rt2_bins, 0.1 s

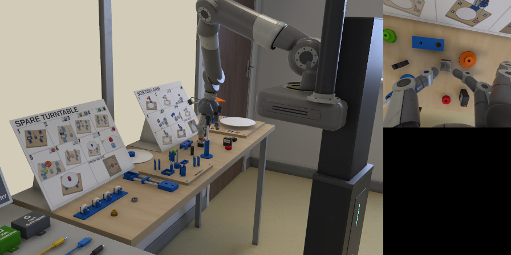R 595 -150 864, 13 4 -99, 32 -95 0, 32, tips 0 -32 175, 30 120 161, 0 23 176, -30 120 161. Base. Camera -430 1189 1356, 61 -75 -27, -77 -64 3

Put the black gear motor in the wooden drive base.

0 128 128 128 128 128 128 189 128 128 128 128 128 128 128 128 128 128 128 128 128 128 128
